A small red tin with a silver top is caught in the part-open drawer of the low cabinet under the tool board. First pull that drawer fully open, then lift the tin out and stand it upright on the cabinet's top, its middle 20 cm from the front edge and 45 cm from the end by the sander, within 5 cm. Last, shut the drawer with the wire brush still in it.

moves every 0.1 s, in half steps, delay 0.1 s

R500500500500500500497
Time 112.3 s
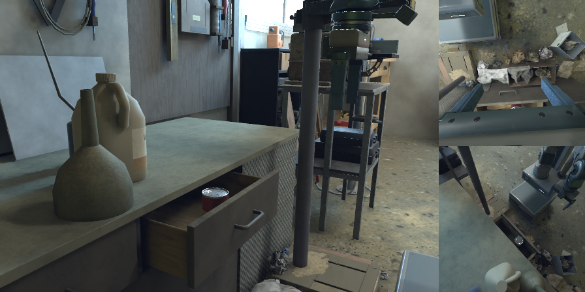C514 R555524421500600500448500415110e634434443

R497504503500504500500
R494510505499508501492
R488520513500516503500
R480532520500524506491
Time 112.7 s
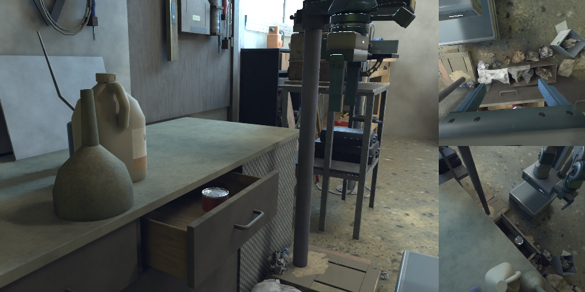C514 R554525421499600500444500417099e633434443

R473542527498532507500
R471546531498536507490
R470548532498538507500
R470548529498538507491
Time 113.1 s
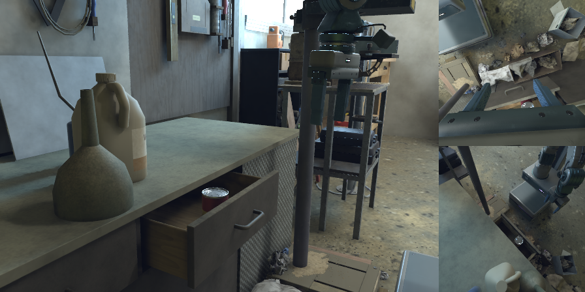C514 R549534427495600500427496432080e629435443

R468550531498540507500
R468548531498540507491
R468548531498538507500
R471548531499538508491
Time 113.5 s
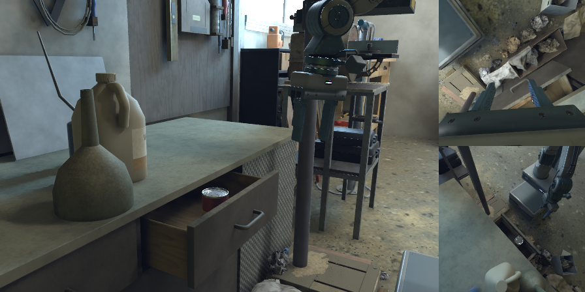C514 R543543432491600500413493452062e622438443

R470548532499538508500
R470548532498538507491
R470548532497538508500
R470548532498538510492
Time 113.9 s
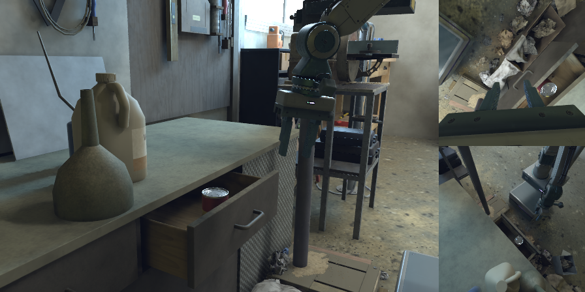C514 R536554439486599503403487480044e615442442

R470550529499538508500
R470554529498538507493
R471556528498538507500
R473558529498538507496
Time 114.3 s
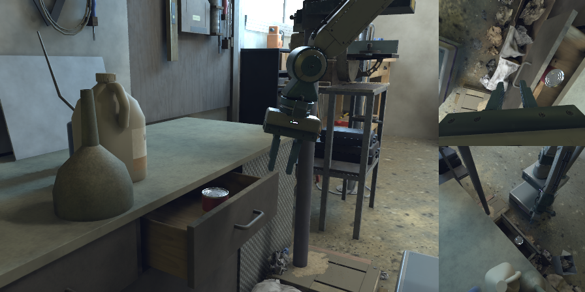C514 R530564445482598506402481507029e606447441

R474562525498538507500
R476568524498538507500
R476570521499538508500
R479570519499536508500
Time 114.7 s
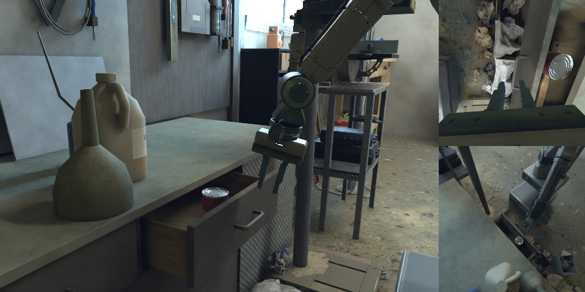C514 R524578451479597510408477533025e597454438

R484558512500528506500
R488542508500518503500
R494522505500510503500
hold
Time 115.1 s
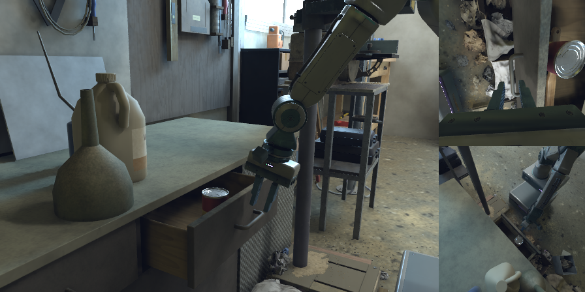C514 R521588453478597513417474549025e589463434

R500500500
R500500500500500500500
hold
R499508501
R494520502
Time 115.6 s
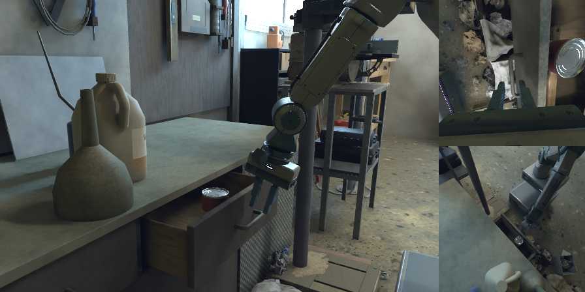C514 R521589453478596514417474550025e588464433

R491536505
R488548508
R488548508
R488540508
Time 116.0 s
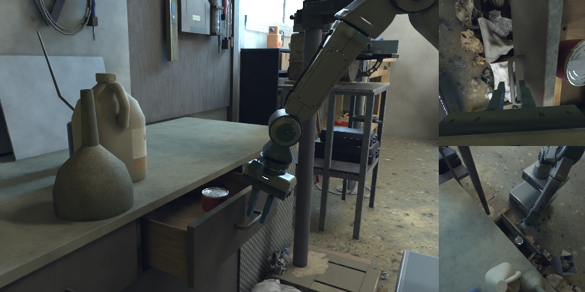C514 R519597454478597514417474550025e584469434

R493524504
hold
hold
R500498500500500500475
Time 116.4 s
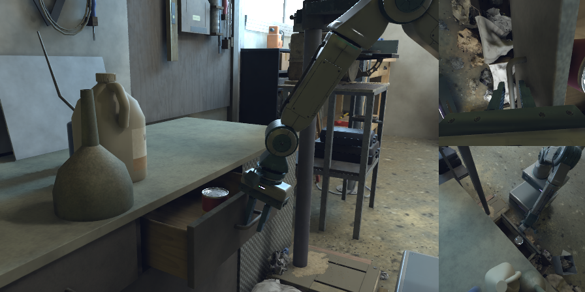C514 R518601455478597514417474550025e580473435

hold
hold
hold
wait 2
R509500495
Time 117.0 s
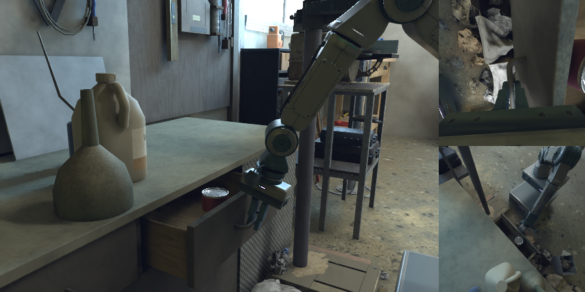C514 R518601455478597514417474549010e580473435

R521500487
R544500474
R563500463
R581500453
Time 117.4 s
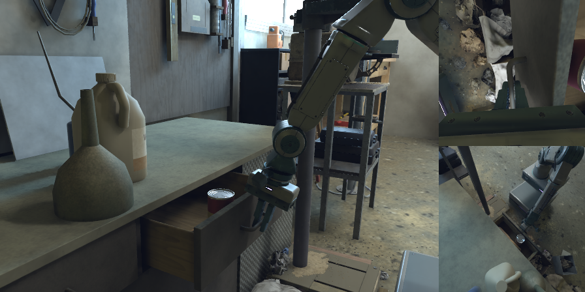C514 R523601452477596514417473549010e582471433

R590500447
R593500445
R593500445
R588500449
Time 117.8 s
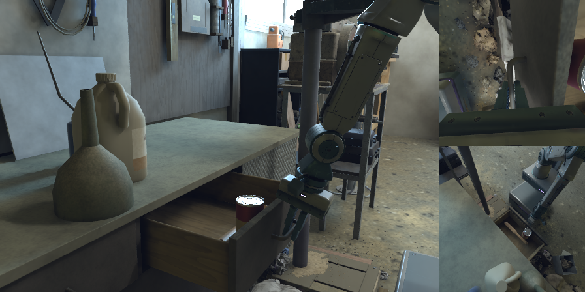C514 R540601442477596514417473549010e589466425

R581500453
R562500464
R544500474
R526500487
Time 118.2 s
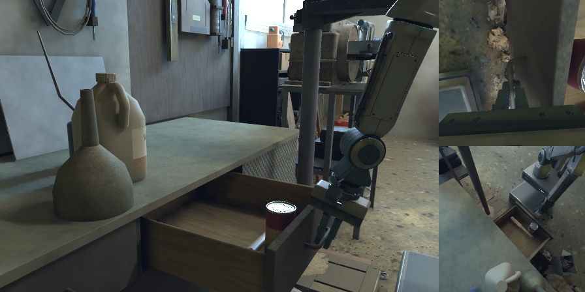C514 R553601433477596514417473549010e595462416

R517500493
R510500496
hold
hold
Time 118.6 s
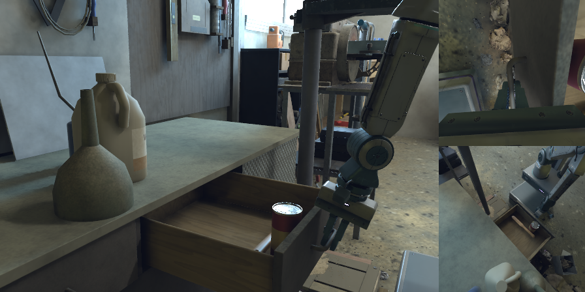C514 R556601432477596514417473549010e597461415

R504500502499502499515
R501496501499502499514
R503484500
R503470497501498499500
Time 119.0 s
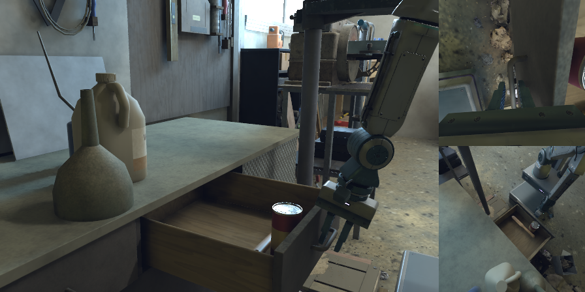C514 R557601432478597513417474550024e597461415

R506458495507488499500
R505454493511478498504
R500456494516470497500
R499462499519468497500
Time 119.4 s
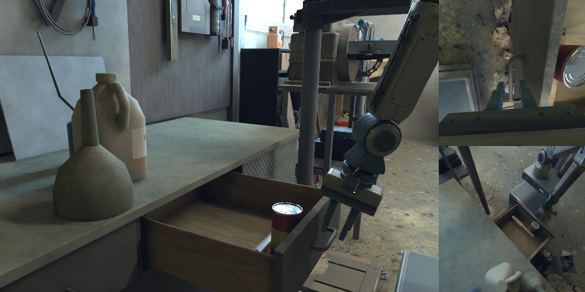C514 R558592431477596516413472540028e604456412

R497466497519466497500
R497468497519466497504
R495468497519466497500e532492479
R495470497519466497504e532492482
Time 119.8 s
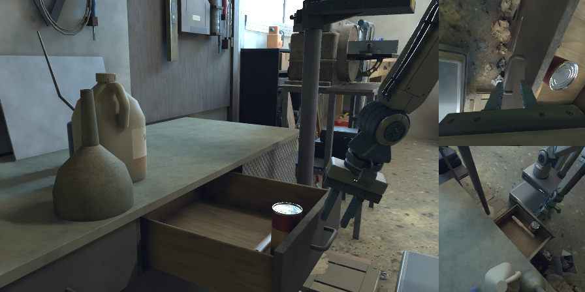C514 R557585430475594523405471514032e613454405

R492472499519466497500
R489474499519466497507
R484476500519466497500
R483480502519466497508
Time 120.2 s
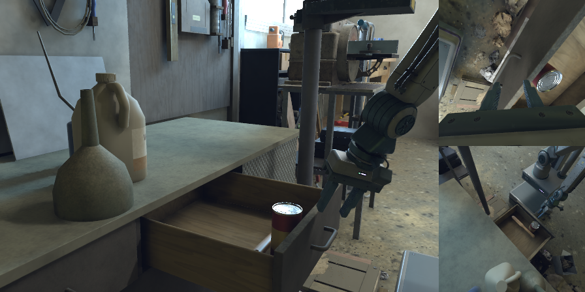C514 R555580430470591528405473487043e619453402

R479484503519466497500
R474486504519466497510
R470488505519466497500
R466492506519464497512
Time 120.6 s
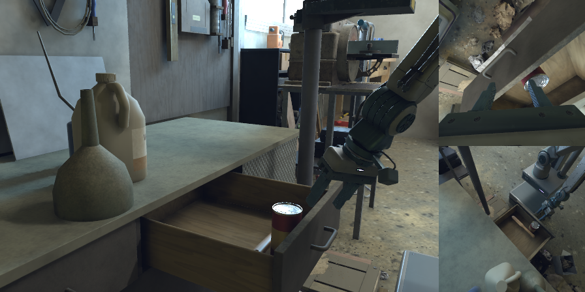C514 R550576430465588532410479461061e621453399

R463496506519464497500
R461498508519466497512
R461498508517466498500
R460496509517466498511
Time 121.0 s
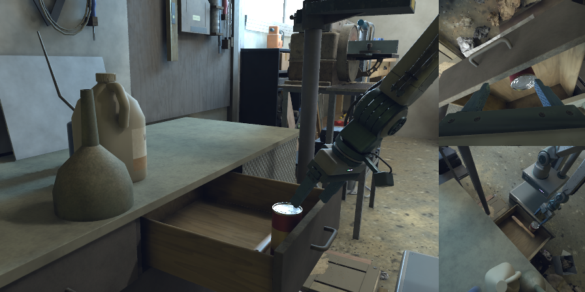C514 R543575432459585534423488438085e619456396

R461498508517468495500
R464498505516470497504
R471498504511476498500
R481498503508484501500
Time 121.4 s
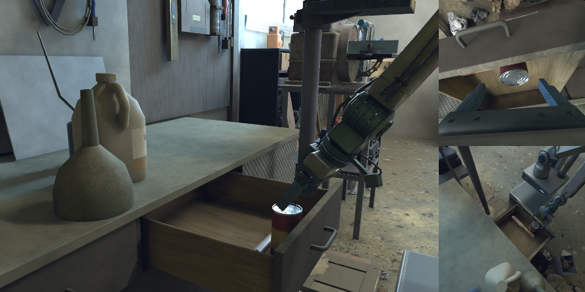C514 R535575433453582534438498421100e616459395

hold
hold
R500498500500500500500
hold
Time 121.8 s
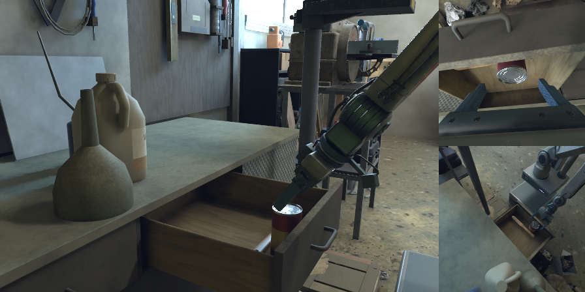C514 R533575433452581534442500418100e615460394

R500500500500500500497
R499508501500500500497
R496518504
R491534505500500500494
R488546508500500500488
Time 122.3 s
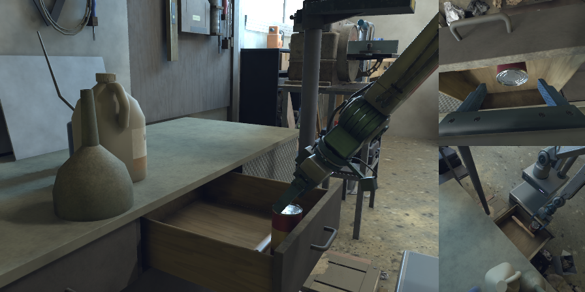C514 R533577434452581534442500418091e614462393

R488554508
R490552509500500500497
R490540506
R494526505
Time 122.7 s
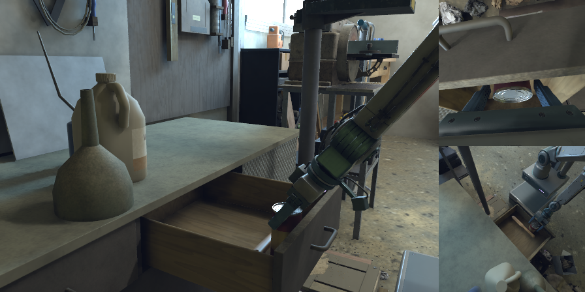C514 R530587435452581534442500418082e608471389

R499512501
hold
hold
R500500500500500500460
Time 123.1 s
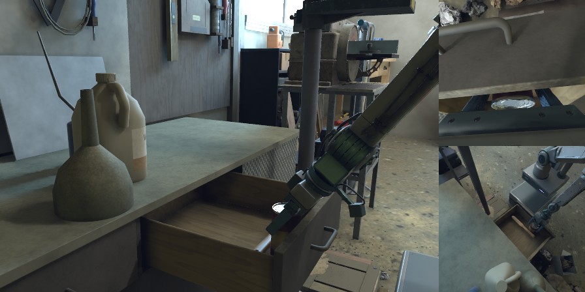C514 R530590436452581534442500418082e606474388

R500500500500500500460
R500500500500500500460
R501500501500500500490
R501500501500500500490
R501500501500500500490
hold
R500500500
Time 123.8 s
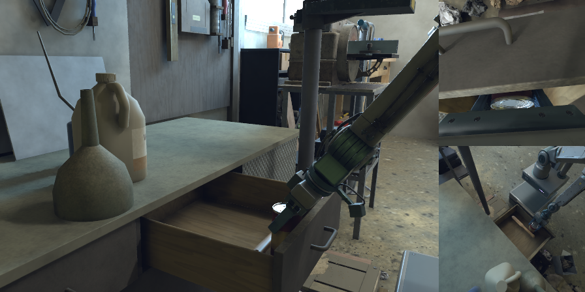C514 R530590435452581534442500418061e606474388

hold
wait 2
R499486501
R499468501
R497436503
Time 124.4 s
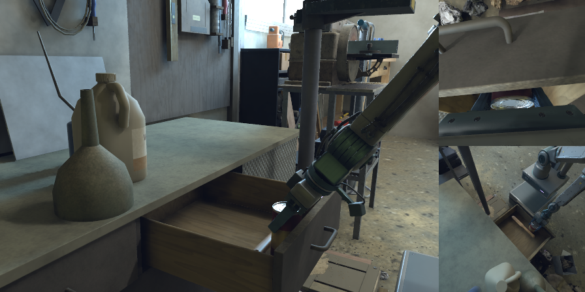C514 R530589435452581534442500418061e606474388

R495410510
R488400529
R480404550
R475408565499498501500
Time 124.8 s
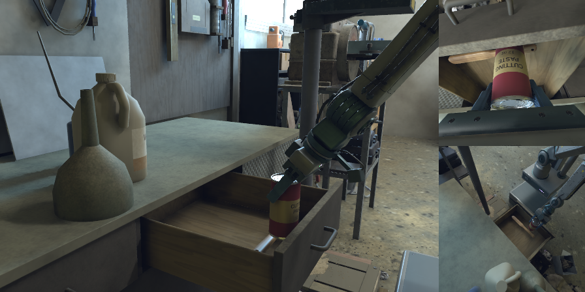C514 R528571439452581534442500418061e611460398

R474410571e510436608
R473416575e509446607
R468422579e508460597
R468434587
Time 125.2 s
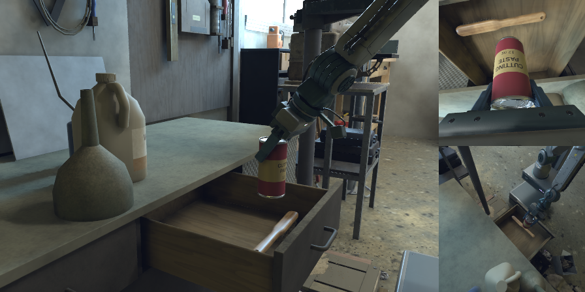C514 R523554454452581533443500418061e613447419

R464446596
R463464603
R461478604500498500500
R462488605
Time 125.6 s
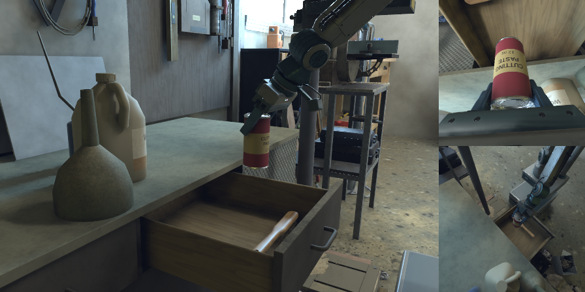C514 R516545471452581533443500418061e612443436

R461492607
R461496607
R461496607
R461496607
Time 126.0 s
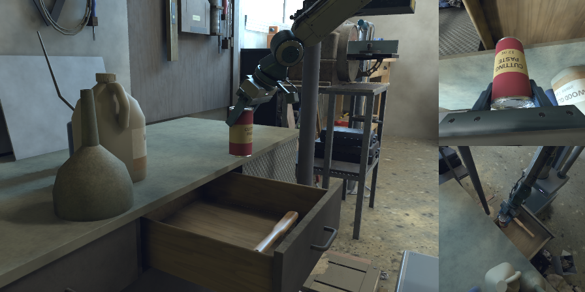C514 R507544496452581533444500417061e606447452

R461494607500498503500
R461494607
R462494608
R461496607
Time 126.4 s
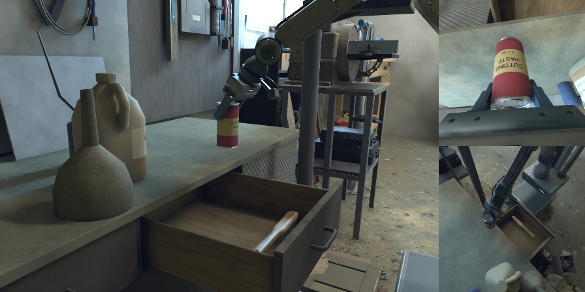C514 R499544517451581532444500417061e600453468

R462496608
R461494607
R461494607
R461494607
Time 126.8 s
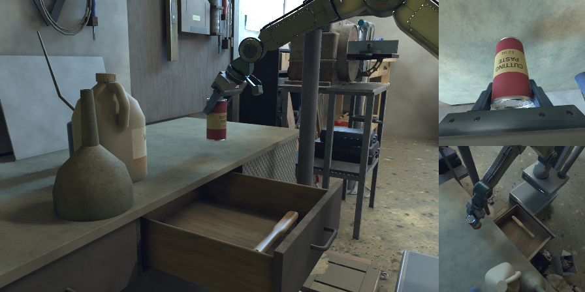C514 R491543539451581532445500417061e595464483

R462498605
R466510594
R471524576
R484530549
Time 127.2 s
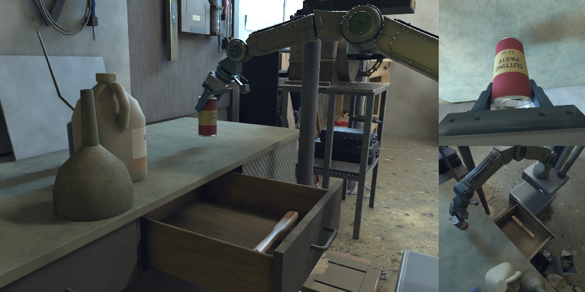C514 R484545559451581532445500417061e589483496

R493528522
R498514504
hold
hold
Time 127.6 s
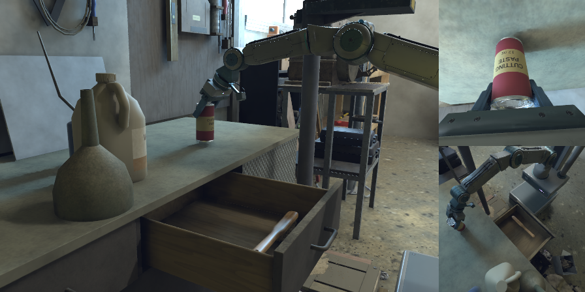C514 R482550564451581532445500417061e586493500

hold
R499506499500498500500
R499512499
R500514500
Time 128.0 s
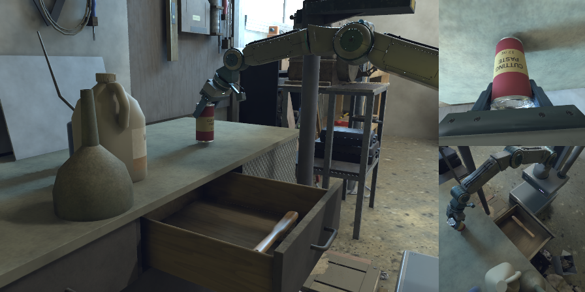C514 R482551564451581532445500416061e586493500

R503508500
R503504500
hold
hold
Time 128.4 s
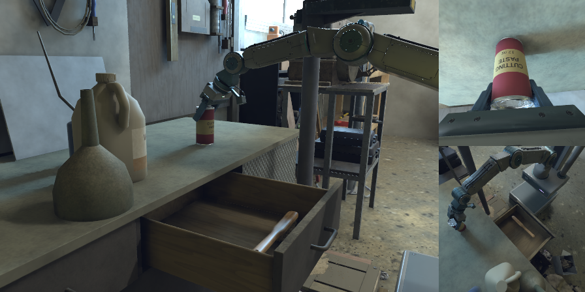C514 R482553564451581532445500416061e586493500

R500502500
R500504500
R500508500
R500498500
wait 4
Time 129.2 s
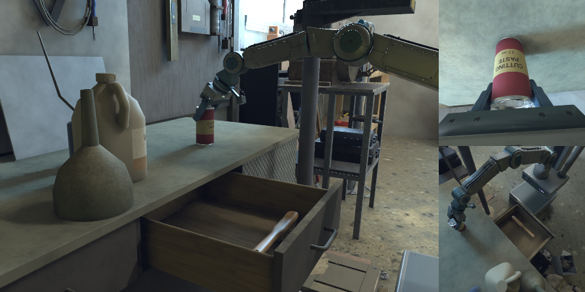C514 R482553564451581532445500416061e586494500

hold
R500500500500500500535
hold
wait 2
R501500499
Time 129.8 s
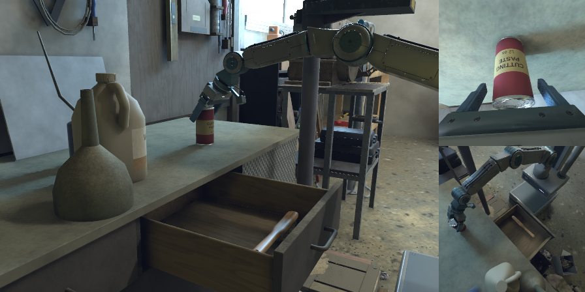C514 R482553564451581532445500416096e586494500

R510498494
R525494483
R549488468
R568484453500500500497
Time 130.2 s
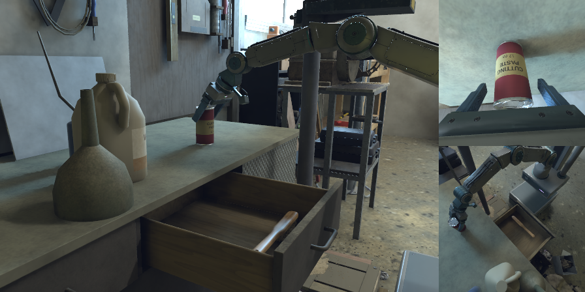C514 R485553562451581532445500416096e588489500

R582486436499500499500
R581494420498500494497
R572506404495500491500
R560514396494500490496
